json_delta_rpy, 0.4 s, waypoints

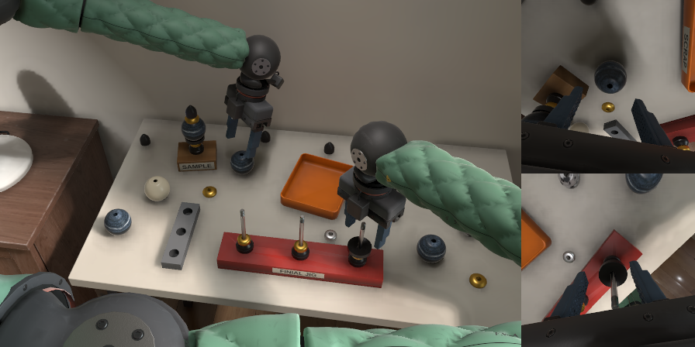R 582 -419 109, 1 -1 -100, -52 -85 0, 59. L 775 -116 87, -20 17 -97, -63 -78 0, 70. Base. Camera -78 -430 913, 67 21 -71, 28 -96 -2

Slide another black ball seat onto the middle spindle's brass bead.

{"right": {"position": {"x": 150.3, "y": -44.8, "z": -11.5}, "rotation": {"roll": -4.7, "pitch": -7.2, "yaw": 0.3}}, "left": {"position": {"x": 0.8, "y": 0.1, "z": -0.7}}, "base": {"forward": -0.1, "left": 0.0, "turn_left": 0.0}}
